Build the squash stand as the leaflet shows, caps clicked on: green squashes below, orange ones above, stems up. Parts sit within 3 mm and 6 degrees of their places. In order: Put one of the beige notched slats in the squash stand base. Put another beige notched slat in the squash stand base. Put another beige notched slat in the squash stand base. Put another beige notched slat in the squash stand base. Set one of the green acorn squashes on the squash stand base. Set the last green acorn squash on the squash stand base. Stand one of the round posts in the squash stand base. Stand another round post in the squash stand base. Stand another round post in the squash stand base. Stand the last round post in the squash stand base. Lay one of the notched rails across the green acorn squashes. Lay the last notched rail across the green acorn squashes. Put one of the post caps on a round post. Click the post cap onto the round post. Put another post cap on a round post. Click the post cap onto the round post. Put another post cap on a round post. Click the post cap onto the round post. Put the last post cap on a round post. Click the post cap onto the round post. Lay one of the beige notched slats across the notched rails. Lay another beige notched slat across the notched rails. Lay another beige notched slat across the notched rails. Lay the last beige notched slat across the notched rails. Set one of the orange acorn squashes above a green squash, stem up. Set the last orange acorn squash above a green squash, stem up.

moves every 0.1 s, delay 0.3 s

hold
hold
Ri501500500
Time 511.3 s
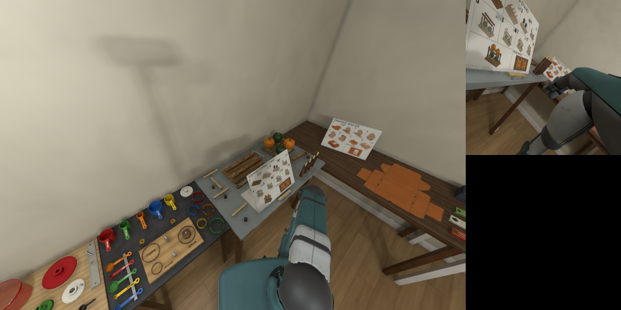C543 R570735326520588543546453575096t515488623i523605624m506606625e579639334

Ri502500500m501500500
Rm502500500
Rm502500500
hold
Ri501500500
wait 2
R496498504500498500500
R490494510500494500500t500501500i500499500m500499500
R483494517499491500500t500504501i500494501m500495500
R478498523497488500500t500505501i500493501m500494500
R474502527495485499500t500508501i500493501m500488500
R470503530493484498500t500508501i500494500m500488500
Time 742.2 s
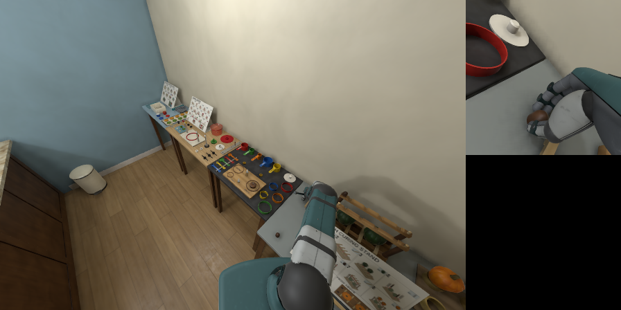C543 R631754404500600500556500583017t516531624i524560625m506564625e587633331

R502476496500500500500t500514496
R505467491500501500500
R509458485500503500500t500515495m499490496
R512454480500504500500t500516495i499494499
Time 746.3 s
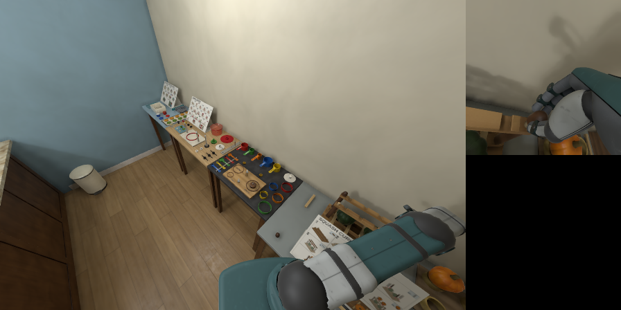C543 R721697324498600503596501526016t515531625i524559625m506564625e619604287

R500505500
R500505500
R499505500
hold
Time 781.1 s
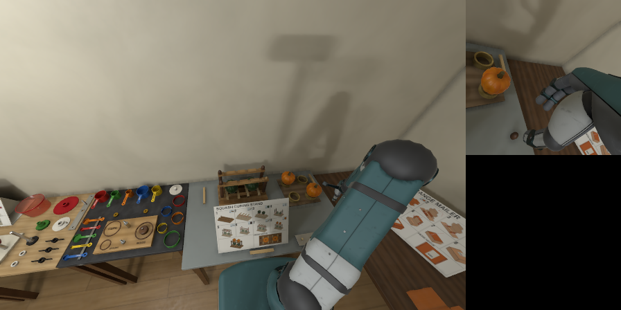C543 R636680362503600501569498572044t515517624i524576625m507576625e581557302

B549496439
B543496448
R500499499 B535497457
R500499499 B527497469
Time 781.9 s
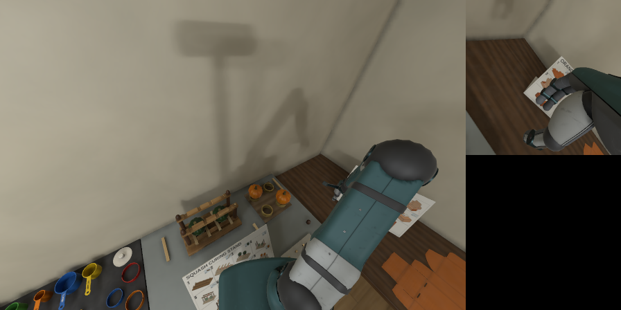C544 R636680362503600500569498572044t515517624i524576625m507576625e581557301

R500500499
hold
hold
hold
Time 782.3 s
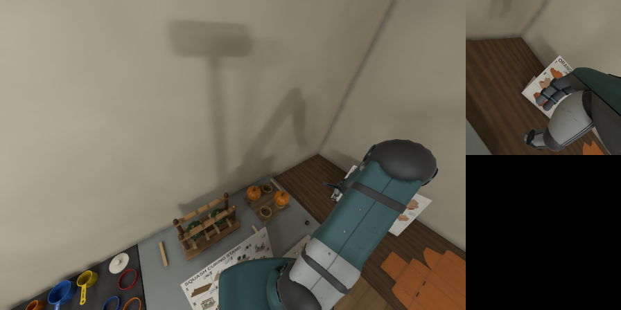C543 R636680362503600501569498572044t515517624i524576625m507576625e581557302

R497506498500500501500 B500500500
R493516498499500502500
R490532498498499502500
R489545498
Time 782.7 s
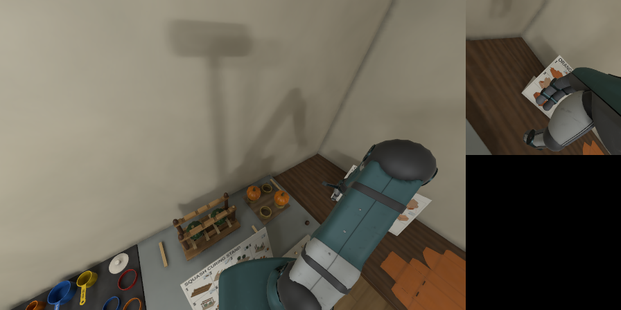C543 R636680362503600501569498572044t515517624i524576625m507576625e581557302

R488552498499499501500
R488553497499499502500
R489553497
R489553498499499501500
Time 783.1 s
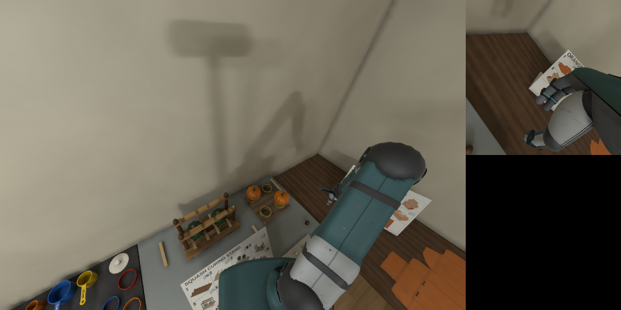C543 R633690362501600499569500573044t515517624i524576625m507576625e584563307

R489554498499499501500
R490553498499499501500
R490552497499499501500
R490550497499500501500
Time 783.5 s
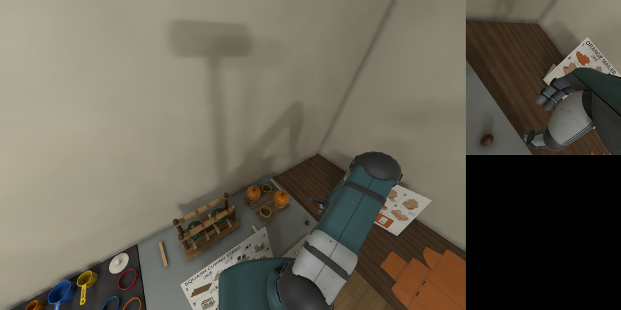C543 R627715360498600497568504574044t515517624i524576625m507576625e591579316

R492541498500500501500
R495529499500500501500
R497515500
hold
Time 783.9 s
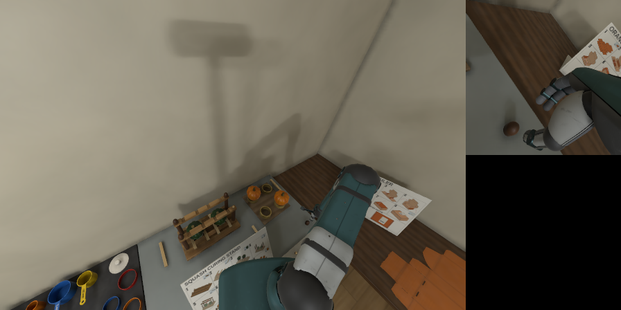C543 R623737359496600495567506574044t515517624i524576625m507576625e595597322

R500500500
hold
R500501500
R500508499
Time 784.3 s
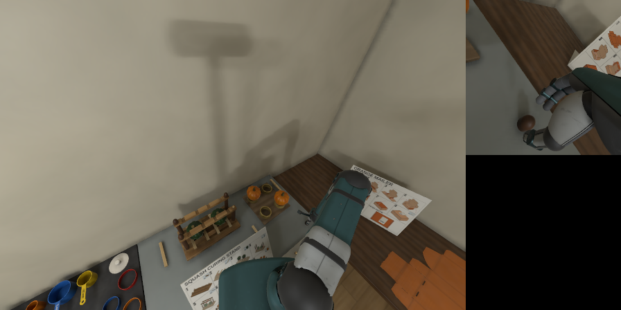C543 R622745359495600495567507574044t515517624i524576625m507576625e596605324

R500516499
R501520499
R501519500
R500512499
hold
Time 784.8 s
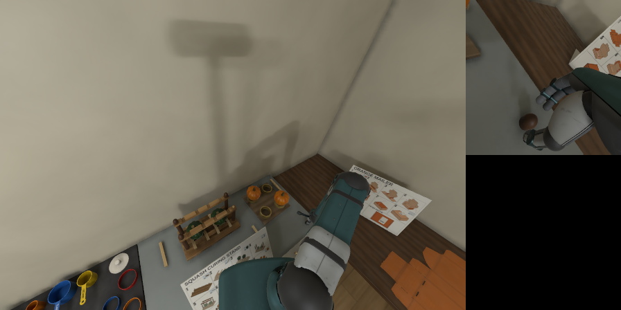C543 R622749359495600495567507574044t515517624i524576625m507576625e596608324

R500500500
Rt500506500i500495500m500495500
hold
Ri500495500m500495500
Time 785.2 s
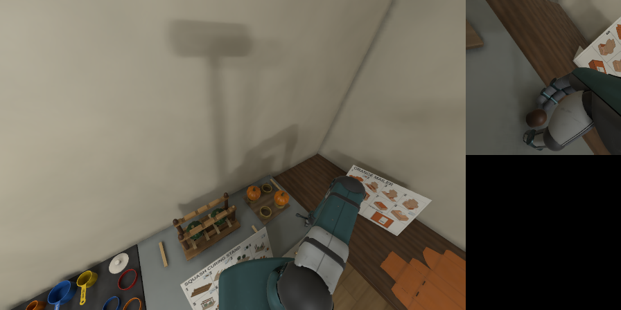C543 R622754359495600495567507574044t515517624i524576625m507576625e596613325

Rt500504500i500495500m500495500
Rt500504500i500495500m500495500
Rt500504500i500495500m500495500
Rt500504500i500495500m500495500
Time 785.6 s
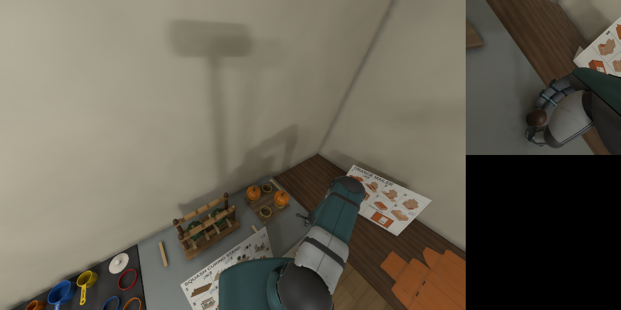C543 R622754359495600495567507574033t515523624i524571625m507571625e596613325

Rt500504500i500495500m500495500
Rt500504500i500495500m500495500
Rt500499500i500495500m499500500
Rt500503499i499499499m500498499
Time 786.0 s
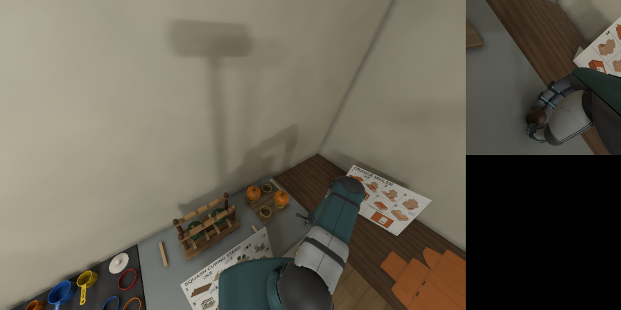C543 R622754359495600495567507574022t515527624i524564625m507564625e596613325

Rt501510497i499497498m500496498
Rt502516496i499495498m500493497
Rt501512497i499495499m499495498
hold
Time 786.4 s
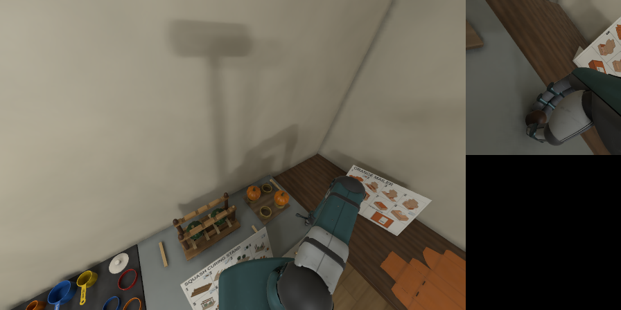C543 R622754359495600495567507574020t515527624i524561625m506563625e596613325

hold
R500494500
R498487500500499500500
R487481500500497500500
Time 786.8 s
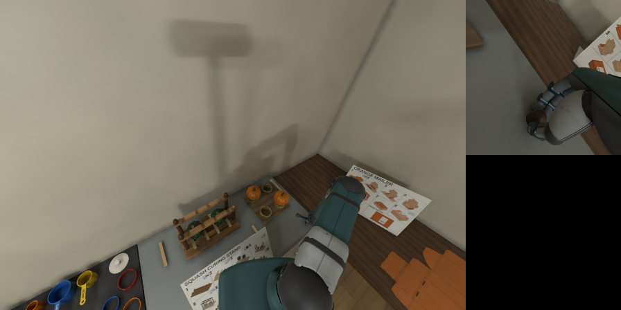C543 R622754359495600495567507574018t515530624i524562625m506562625e596613325

R475477500500495500500
R463474500500493500500
R454473500500492501500t501512497i499494498m500494498
R449473500499491501500t501513497i499493498m500493498
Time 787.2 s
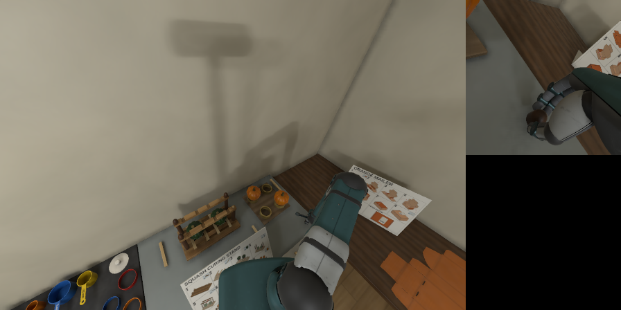C543 R618748359496600495565507576018t515530624i524562625m506562625e595608325

R448474501500489501500t501515496m500492497
R448475501500489500500
R447475501500488500500m500493497
R447475502500488501500
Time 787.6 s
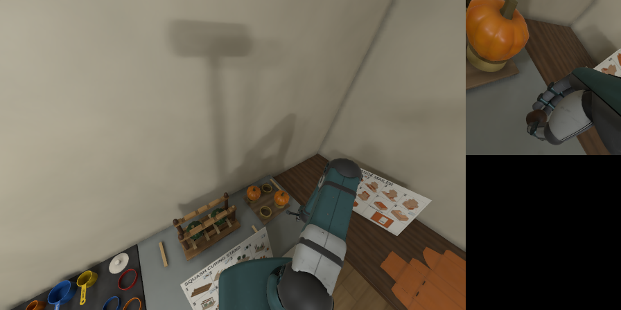C543 R600737359496600494555507583017t515530624i524561625m506562625e586596329

R446475501499487501500
R446476501499487501500
R446476501500486501500
R445476502500486501500
